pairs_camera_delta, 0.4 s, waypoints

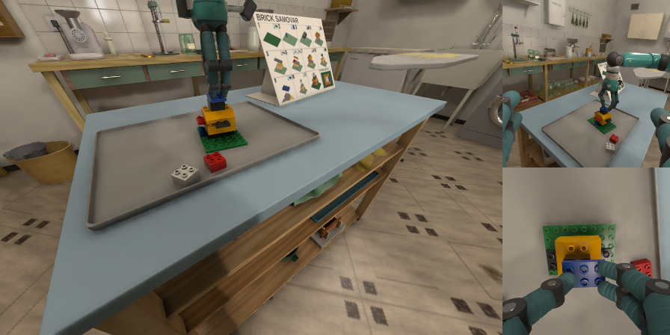R -72 -165 338, -1 80 60, 41 55 -73, 22, tips 0 -20 146, 12 19 147, -12 19 147. L -319 -109 -112, 29 -53 79, 96 14 -25, 126, tips 0 75 145, 12 -74 147, -12 -74 147. Base. Head -46 38. Camera 981, 0 -79 -61

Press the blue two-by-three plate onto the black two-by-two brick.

R: position x=+0 y=+12 z=+10 rotation rx=-0.1 ry=+0.0 rz=+0.0 grip=-15 thumb thumb_x=+0 thumb_y=+25 thumb_z=-12 index index_x=+0 index_y=-18 index_z=-7 middle middle_x=+0 middle_y=-18 middle_z=-7 | L: position x=+0 y=+0 z=+0 | base forward=+0 left=+0 turn_left=+0.0
